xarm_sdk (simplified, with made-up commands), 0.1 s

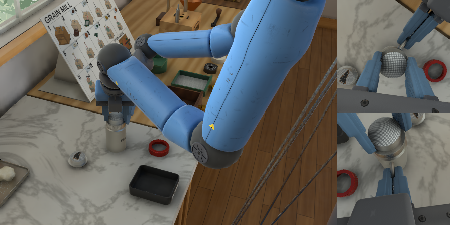R 531 26 62, -20 68 -71, 96 28 0, 6. L 516 76 113, 23 -26 -94, -75 -66 0, 39. Base. Camera -93 748 783, 44 -68 -59, -81 -59 7
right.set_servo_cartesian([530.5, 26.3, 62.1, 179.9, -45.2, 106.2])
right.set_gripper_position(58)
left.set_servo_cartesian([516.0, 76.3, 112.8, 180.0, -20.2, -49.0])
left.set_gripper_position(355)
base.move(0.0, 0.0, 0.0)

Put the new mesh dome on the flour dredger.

right.set_servo_cartesian([530.7, 26.4, 62.2, 179.9, -45.1, 106.2])
right.set_gripper_position(0)
left.set_servo_cartesian([516.2, 76.3, 111.4, 179.9, -20.2, -48.9])
left.set_gripper_position(491)
base.move(-0.1, -0.1, 0.0)
